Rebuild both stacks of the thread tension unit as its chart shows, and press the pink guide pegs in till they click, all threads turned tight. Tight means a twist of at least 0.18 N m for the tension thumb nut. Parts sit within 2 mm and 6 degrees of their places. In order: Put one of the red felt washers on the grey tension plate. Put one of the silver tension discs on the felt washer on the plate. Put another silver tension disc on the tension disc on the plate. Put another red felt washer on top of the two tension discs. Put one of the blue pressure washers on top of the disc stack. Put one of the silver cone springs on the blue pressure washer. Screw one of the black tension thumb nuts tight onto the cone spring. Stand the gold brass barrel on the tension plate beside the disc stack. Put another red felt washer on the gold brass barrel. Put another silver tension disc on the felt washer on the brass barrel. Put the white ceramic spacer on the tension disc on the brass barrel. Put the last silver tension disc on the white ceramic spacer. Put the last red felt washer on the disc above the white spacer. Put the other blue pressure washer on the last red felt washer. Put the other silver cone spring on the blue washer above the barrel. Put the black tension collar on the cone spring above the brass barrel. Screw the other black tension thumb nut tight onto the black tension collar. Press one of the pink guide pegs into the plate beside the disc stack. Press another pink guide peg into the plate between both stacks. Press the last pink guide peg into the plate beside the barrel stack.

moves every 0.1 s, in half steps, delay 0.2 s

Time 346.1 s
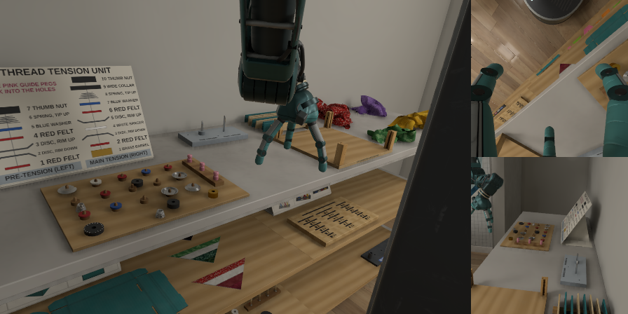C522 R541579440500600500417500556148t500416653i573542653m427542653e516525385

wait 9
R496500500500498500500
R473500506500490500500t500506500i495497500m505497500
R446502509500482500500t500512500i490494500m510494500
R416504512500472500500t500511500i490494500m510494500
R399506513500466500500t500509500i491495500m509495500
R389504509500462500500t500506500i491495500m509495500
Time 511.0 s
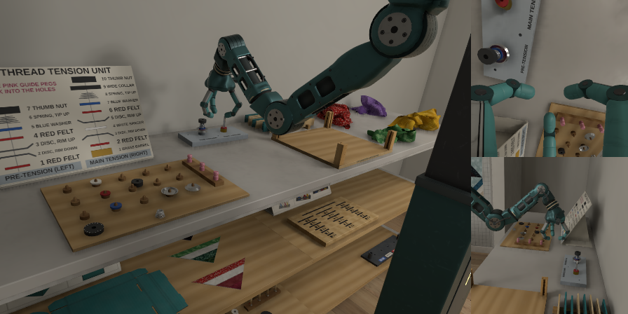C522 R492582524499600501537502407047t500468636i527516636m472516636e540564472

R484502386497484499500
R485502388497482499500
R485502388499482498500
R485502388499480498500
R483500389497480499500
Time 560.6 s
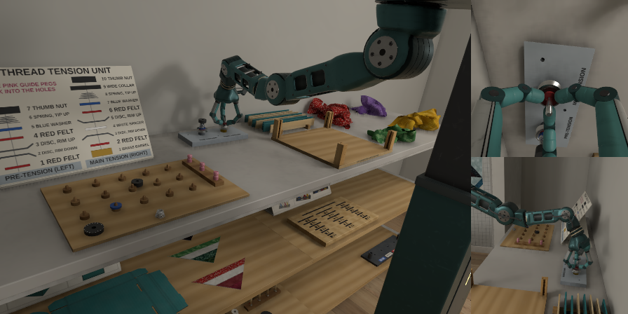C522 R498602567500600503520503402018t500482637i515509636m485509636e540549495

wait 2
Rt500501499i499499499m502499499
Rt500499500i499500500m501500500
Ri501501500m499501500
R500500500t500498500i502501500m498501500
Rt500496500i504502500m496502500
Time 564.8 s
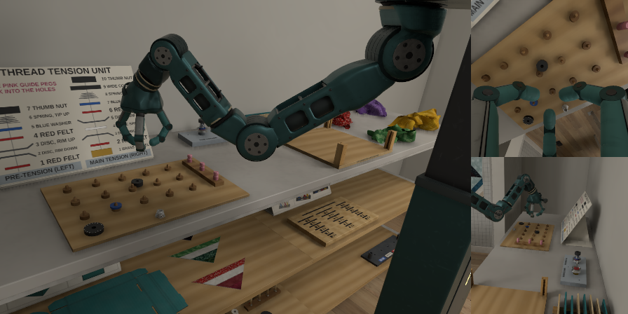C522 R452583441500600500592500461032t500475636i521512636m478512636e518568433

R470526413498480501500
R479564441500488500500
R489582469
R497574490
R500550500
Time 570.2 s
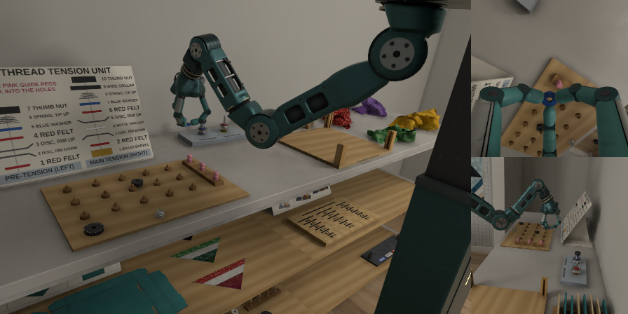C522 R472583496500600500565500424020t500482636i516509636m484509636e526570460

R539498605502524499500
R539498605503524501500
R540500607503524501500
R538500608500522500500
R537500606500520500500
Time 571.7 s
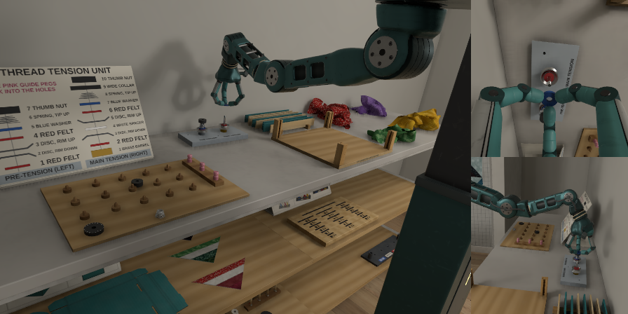C522 R498583567500600499521499402020t500482637i516509636m484509636e539541498

R500500500i496496497m504496497
R500508500504500500500i496496497m504496497
R500518500510500501500i496496497m504496497
R499526498510500501500i496496497m504496497
R501528497i496496497m504496497
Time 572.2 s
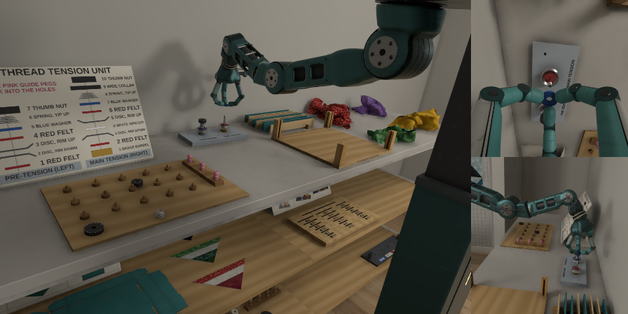C522 R498584567500600502521502402020t500482636i516509636m484509636e538542497

R500528500i496496497m504496497
R500528500i496496497m504496497
R500528500i496496497m504496497
R500524500i496496497m504496497
R500524500i496496497m504496497
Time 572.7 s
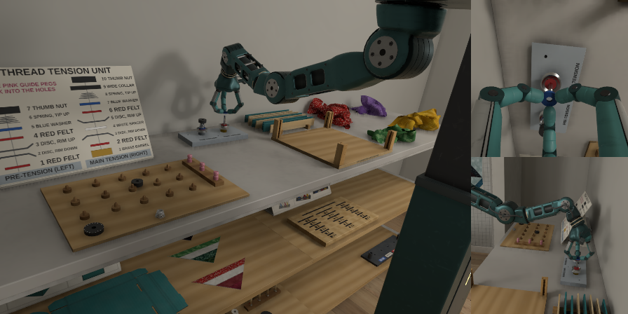C522 R498590567500600505520505402020t500482636i516509636m484509636e539548495

R500528500i496496497m504496497
R500532500i496496497m504496497
R500534500t500503498i496496497m504496497
R500528500i496496497m504496497
R500516500i496495497m503496497
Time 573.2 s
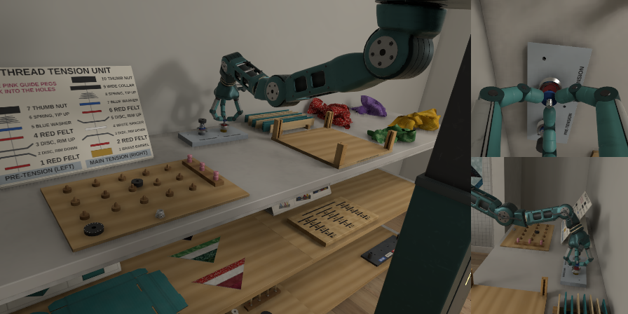C522 R498598567500600505520505402020t500482636i516509636m484509636e540550494

R500504500i496495497m503496497
Ri496495497m503496497
Ri496495497m503496498
Ri496495497m503496498
Ri496495497m503496498
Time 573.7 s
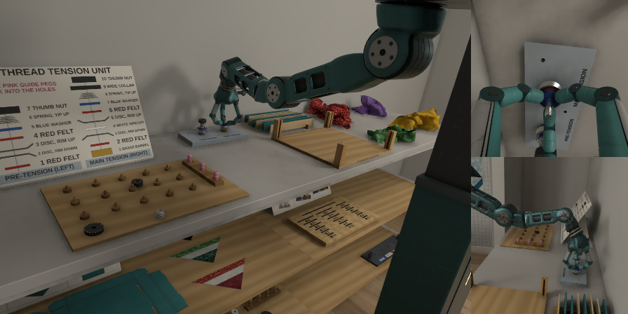C522 R498602567500600505521505402020t500482636i516509636m484509636e540552494

Rt500502499i498498499m502498499
Rt500500499i499500500m500500499
Rt500499500i501501500m499501500
Rt500498500i502501500m498501500
Rt500497500i503502500m497502500
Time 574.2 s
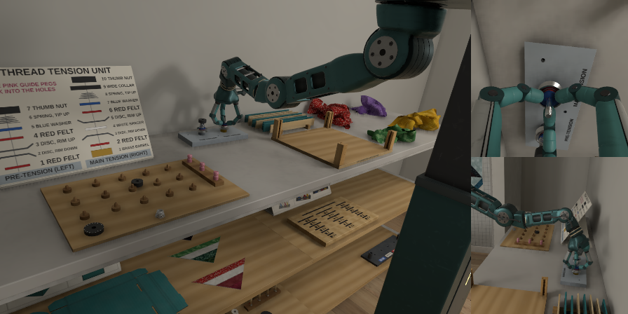C522 R498601567500600505521505402020t500481636i516509636m484509636e540552494

Rt500495500i505503500m496503500
hold
Rt500497500
hold
Rm499501500
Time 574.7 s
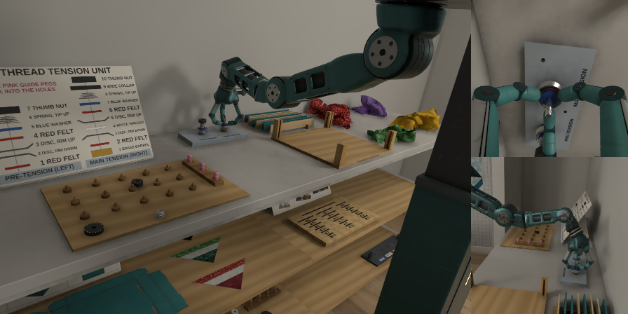C522 R498601567500600505521505402031t500476636i521512636m480512636e540552494

R500486500m499500500
R500458500
R498428497t500502500i499499500m501500500
R495408487t500504499i496498498m503498499
R483422464498496501500t500501500i499500500m500500501
R470456430497492502500t500502499i497498499m503499499
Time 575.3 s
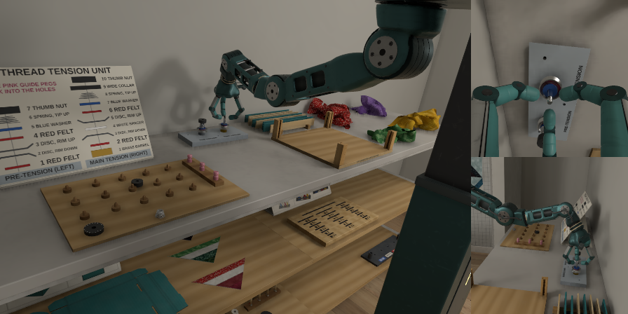C522 R498593567500600506520506402032t500476636i521512636m479512636e540550494

R460490405495490503500t500499501i501501501m499500501
R457500396497490502500i501500501m500500501
R458502395497490499500t500499501
R460502393497490499500
R462502392497488499500
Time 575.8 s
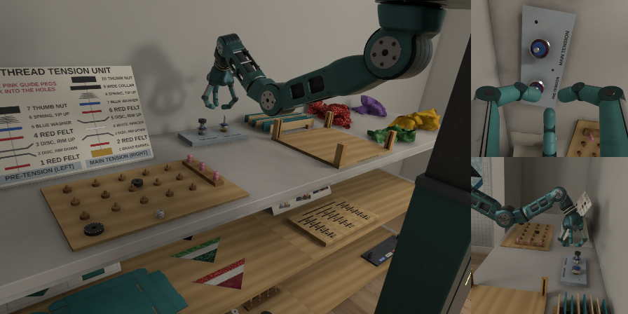C522 R490582548497600504527505404029t500477636i519511636m480511636e535557486

R464502393496488498500
R466502392496488498500
R468502391497488499500
R471502392499486498500
R472500391499486498500
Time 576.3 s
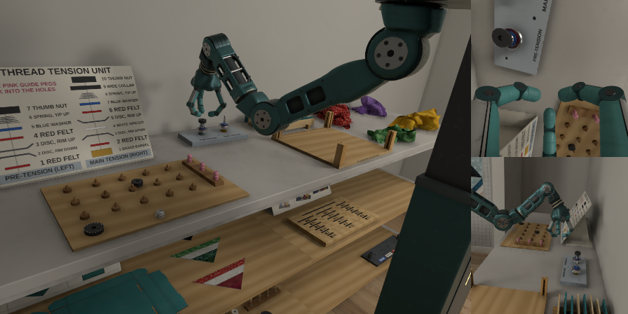C522 R480582520497600502537503407029t500477637i520511636m480512637e530566472

R475500391499486498500
R477500390497484499500
R480500391497484499500
R481500390499484498500
R483500389499484498500
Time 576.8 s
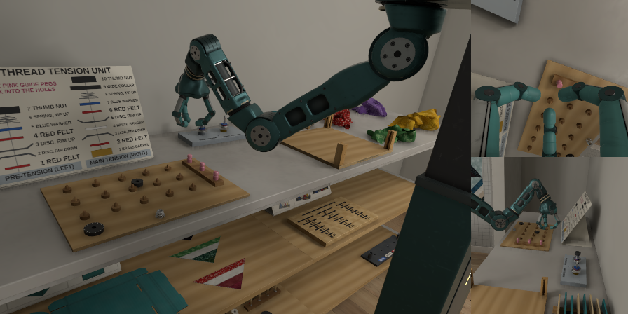C522 R473582491497600502549503413029t500477637i520511636m480512637e526571456

R485500388498482497500
R487500389497482499500
R490500390497482499500
R490500390499482498500
R492500388499482498500
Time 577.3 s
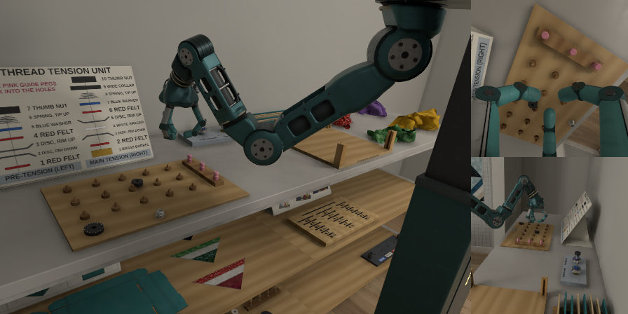C522 R469582464499600501561502420029t500477637i520511636m480512637e524574440

R496500388499482498500
R499500389499482498500
R499504389499480498500
R500510391499480498500
R502532410498484501500
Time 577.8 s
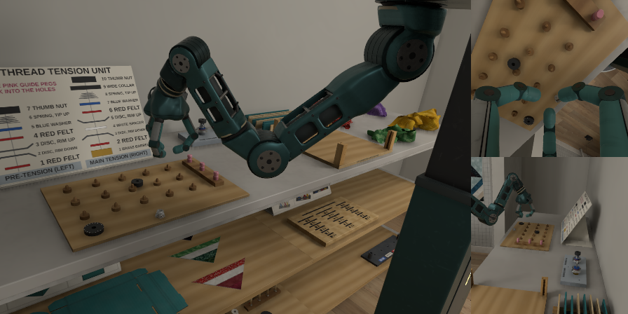C522 R467583434499600501573501432029t500477637i520511636m480512637e524574424

R502570445498492501500
R502586476
R501576495
R500550500
R500522500
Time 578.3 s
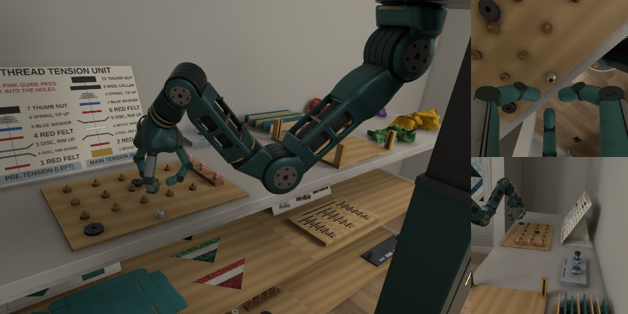C522 R467593412500600500581500441029t500477637i520511636m480512637e531579415

R500504500
hold
hold
R502514503
R506530506
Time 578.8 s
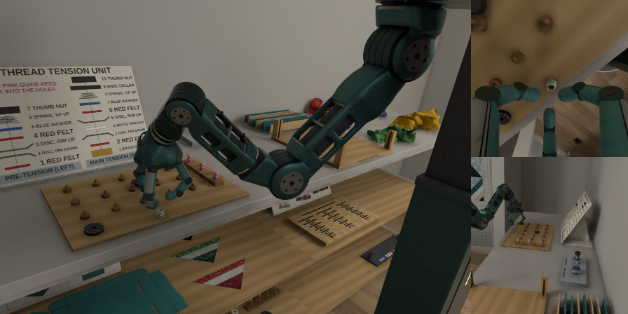C522 R467602412500600500581500441029t500477637i520511636m480512637e534581416

R507540503
R503540501
R502532499
R500518500
R500508500
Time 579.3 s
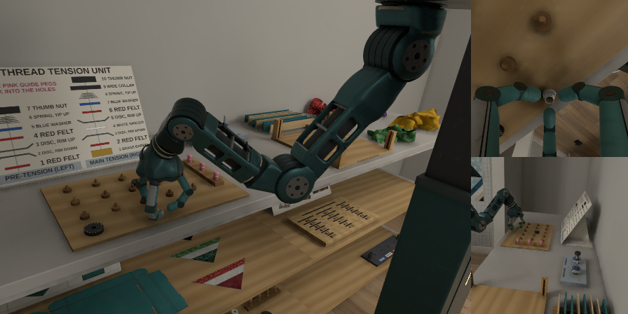C522 R468609412500600500581500441029t500477637i520511636m480512637e538584418

hold
hold
Rt500503500i498499500m503498500
Rt500505500i496498500m505497500
Rt500505500
Rt500504500i496498500m505497500
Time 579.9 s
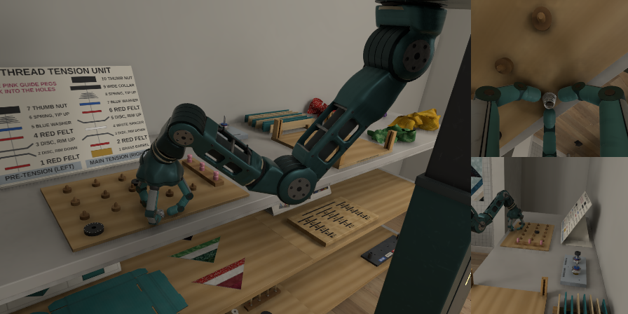C522 R468612412500600500581500441028t500478637i520511636m481511637e539585418

Rt500504500i496498500m505497500
Rt500504500i496498500m505497500
Rt500504500i496498500m502499500
Rt500501498i497499498m503498497
Rt500502497i496498496m504497495
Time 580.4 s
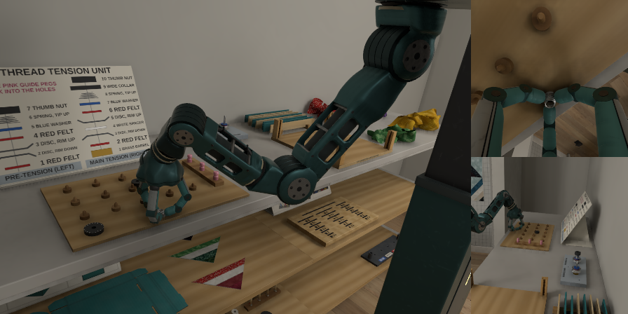C522 R468612412500600500581500441016t500484637i515509637m487508637e539585418

Rt500501498i497498497m504498497
Rm503498498
hold
hold
R500488500
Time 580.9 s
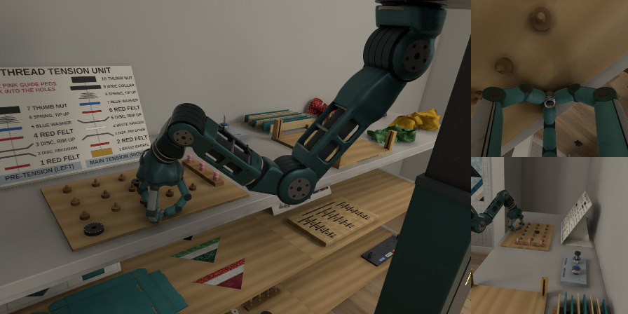C522 R468612412500600500581500441015t500484636i514508636m487507637e539585418

R500474500
R498454501
R500436500
R500414500
R499400505
R496408533502504499500
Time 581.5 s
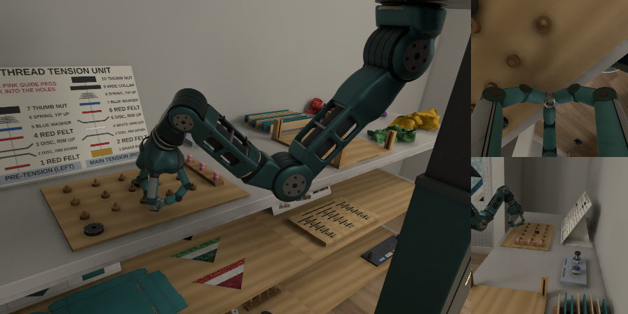C522 R468603412500600500581500441015t500484636i514508636m487507637e535582417

R495430566501510497500
R492462593499516498500
R493486609500518500500
R496498614500518500500
R497500613500520500500
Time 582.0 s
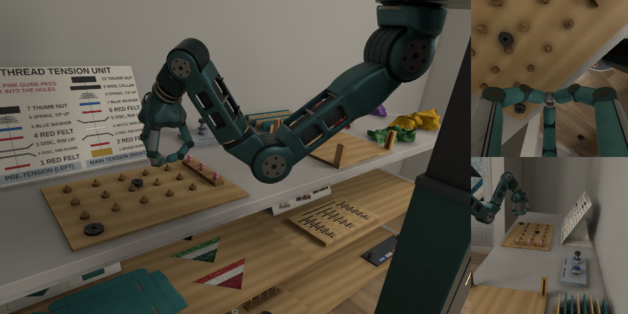C522 R467583424500600500577500436015t500484636i514508636m487507637e525574421

R499500612500520500500
R502500613503518501500
R505500614503518501500
R509500613500518500500
R512500614500516500500
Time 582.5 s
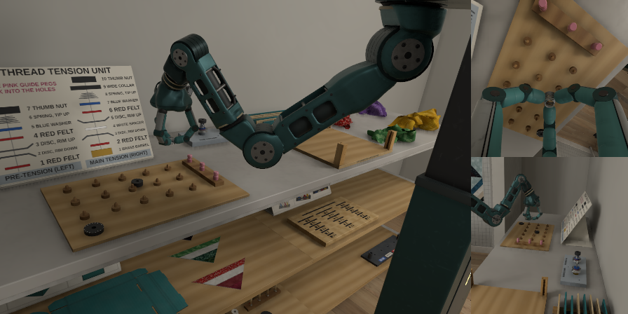C522 R466582452500600499566499425015t500484636i514508636m487507637e523573437

R514500613500516500500
R515500612501516502500
R517500611501516502500
R521498611503516501500
R524498611502516499500
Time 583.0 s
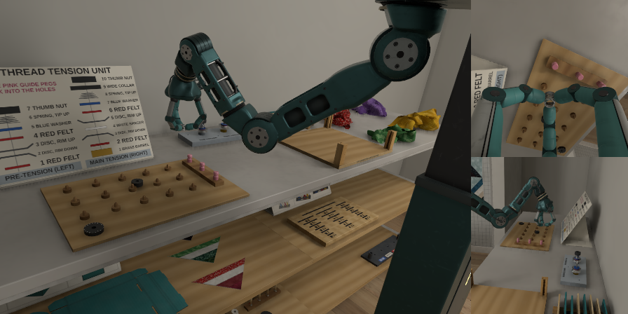C522 R469583482500600499553499415015t500484636i514508636m487507637e524570454

R528500609500514500500i497497497m503498498
R529500608501514502500
R532500609503514501500
R535500610503512501500
R538498608501512502500
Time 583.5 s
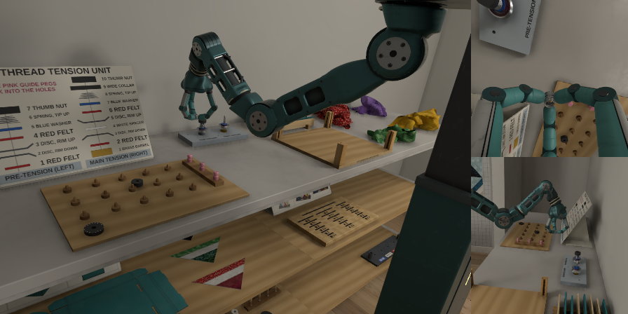C522 R475583511500600499541499409015t500484636i514508636m487507637e527564469

R539500605500512500500
R542500605502512499500
R543500604503512501500
R547498602501510502500
R547498598501510502500
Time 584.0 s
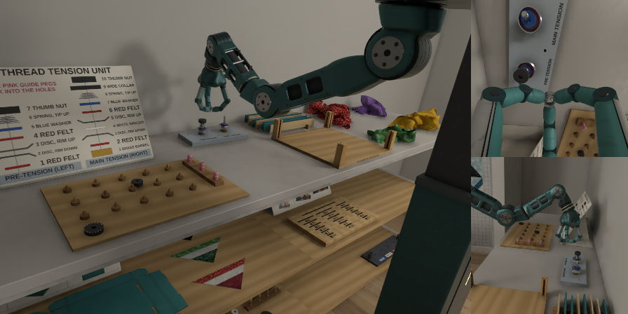C522 R486583543501600499529499404015t500484637i514508636m487507637e532555485

R541498580503508501500
R530500559503506501500
R514500531
Rt500502498i498498498
Ri498498499m502498499
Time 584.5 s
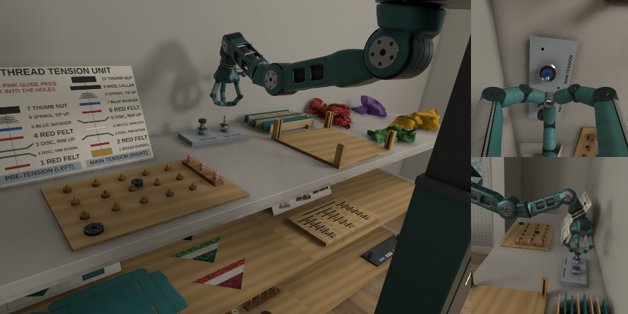C522 R497583566500600499521499402015t500484637i514508636m487507637e538542497

Ri498498499m502498499
R500502500i498498499m502498499
R503514501i498498499m502498499
R503530501
R501538502
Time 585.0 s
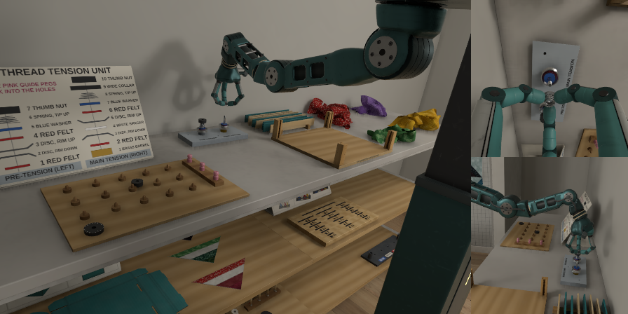C522 R498583567500600500521500402015t500484636i514508636m487507637e539541498

R500536500
R500530500
R500524500
R500524500
R502528499
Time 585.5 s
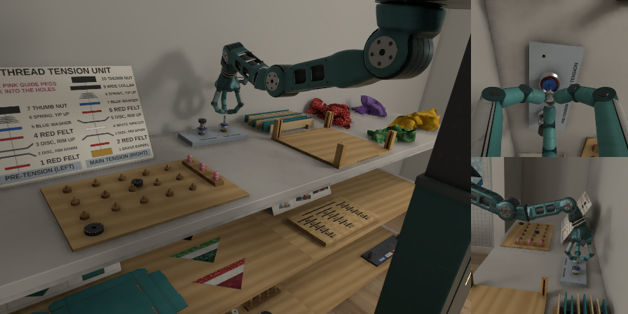C522 R498591567500600500521500402015t500484636i514508636m487507637e539544497

R500530500
R500528500
R500520500
R500510500
hold
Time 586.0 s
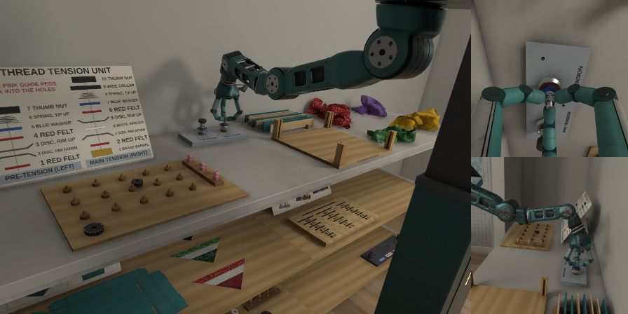C522 R498598567500600500521500402015t500484636i514508636m487507637e540546496

Rt500501500i498498498m502498498
hold
Ri498497498m502497498
Ri499498499m502498499
Ri500499500m501499500
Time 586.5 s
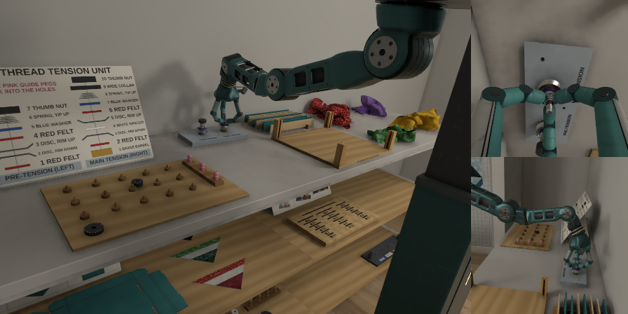C522 R498600567500600500521500402015t500484636i514508636m487507637e540546496

Rt500499500i501500500m499500500
Rt500498500i502501500m498501500
Rt500497500i502501500m498501500
Rt500497500i503502500m497502500
Rt500496500i504502500m494504499
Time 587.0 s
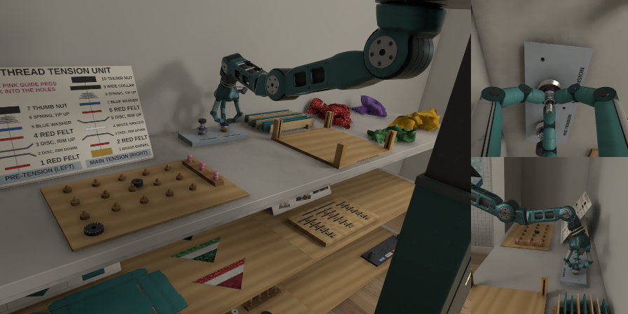C522 R498600567500600500521500402016t500483636i515508636m487508637e540546496

Rt500496500
hold
hold
R500496500
R500472500
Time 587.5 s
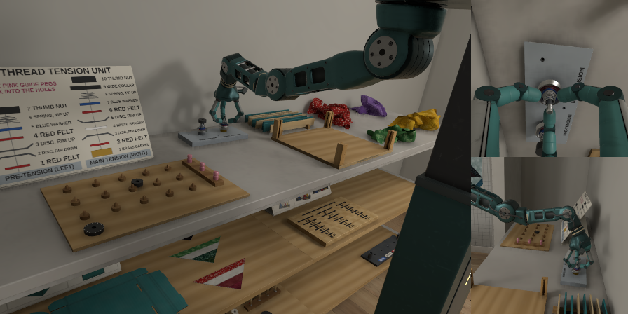C522 R498600567500600500521500402027t500478636i519511636m481511636e540546496

R499444498t500498500i503502500m498501500
R496422486t500492500i508504500m493504500
R490420467500496500500
R478448436499492498500
R468482407499488498500
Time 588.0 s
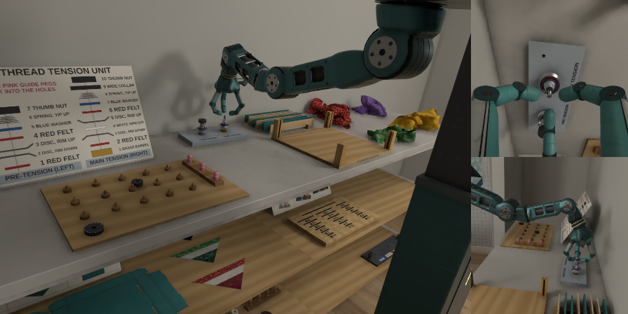C522 R498589566500600500521501402034t500474636i522513636m478513636e539545496

R463500394499486498500
R462502392497486499500
R463502394497484499500
R464502393497484499500
R464502393499484498500
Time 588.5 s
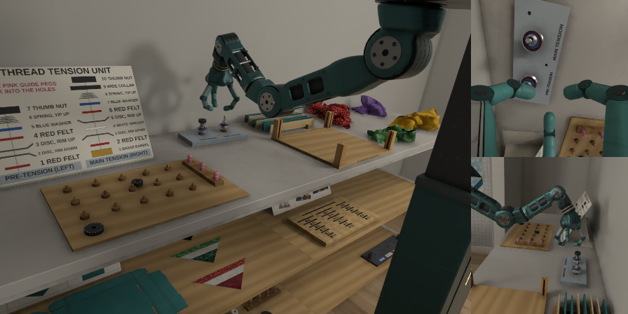C522 R490582544500600501531501405045t500469636i527515636m473516636e535558485

R463502394499482498500
R463502394497482499500
R463500394497482499500
R463500394500480500500
R464500396500480500500
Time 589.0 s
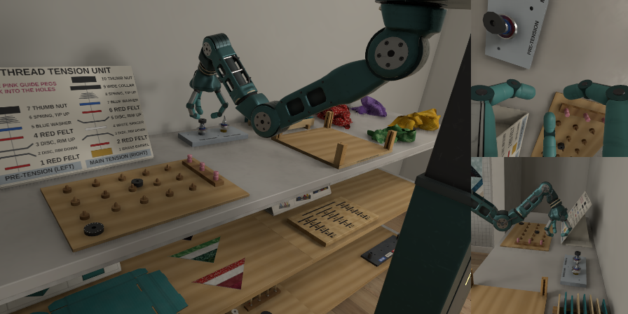C522 R480583516500600501545500411045t500469636i527515636m473516636e530567470

R464502396497480499500
R464500396497480499500
R463500394500478500500
R463500394500478500500
R464500396497480499500
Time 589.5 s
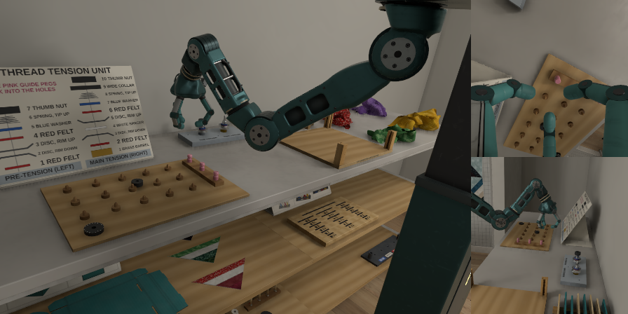C522 R471583488500600500561500421045t500469636i527515636m473516636e526570456

R464500396498480501500
R464500396500478500500
R464500396500478500500
R464498396498480501500
R464500396498480501500
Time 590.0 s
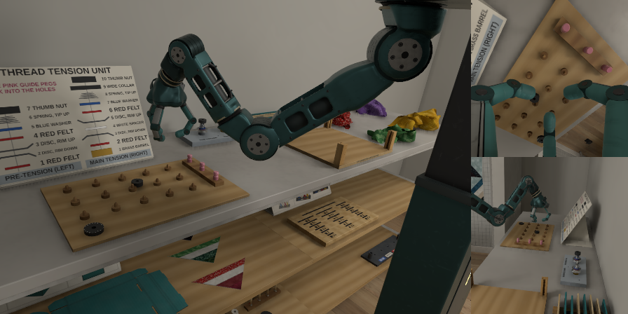C522 R461583459500600501575500434045t500469636i527515636m473516636e521570441

R464500396500480500500
R466500395500480500500
R466498395498482501500
R464500396498482501500
R464500396498484501500
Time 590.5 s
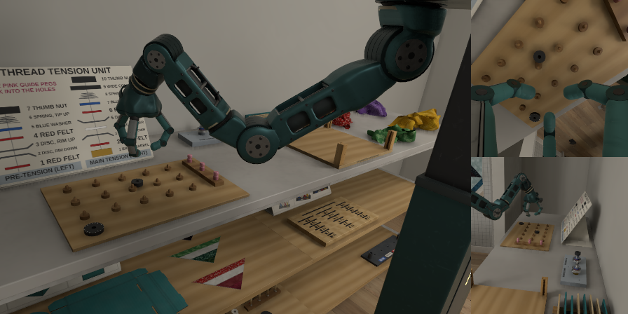C522 R451583431500600501586500449045t500469636i527515636m473516636e517566426

R464500396498484501500
R465506398498484501500
R467518406501484502500
R477552434
R490582467498496501500
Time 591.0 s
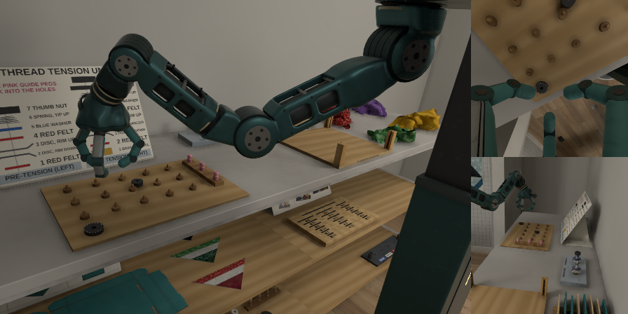C522 R441583404501600500593499463045t500469636i527515636m473516636e514557412

R497586490
R499566498
R498534501
R501512502
hold
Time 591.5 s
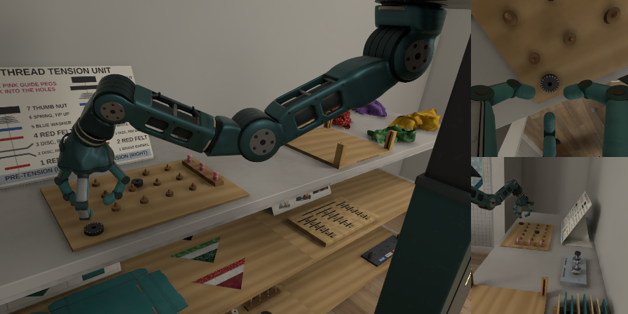C522 R438600394501600500595499468045t500469636i527515636m473516636e515558408

hold
hold
R500500500
R500508500
R502522499
